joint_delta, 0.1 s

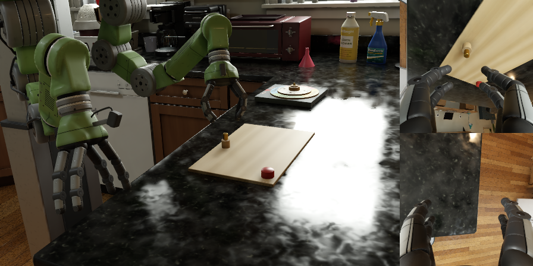R joints 35 -23 76 81 121 147 171, 432 -445 116, 30 -22 -93, 5 -97 24, 126, tips 18 -74 147, 18 74 147, -18 74 147, -18 -74 147. L joints -6 -26 76 81 147 143 -6, 476 61 106, 25 -40 -88, 85 53 0, 54, tips 18 35 147, 18 -36 147, -18 -34 147, -18 35 147. Torso joints 719. Base. Camera 917 -981 483, -42 84 -35, 90 43 -5

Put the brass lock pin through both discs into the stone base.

Ri500500500m500500500 L494502492506505493511499t500500500i500500500m500500500r500500500 B500500500
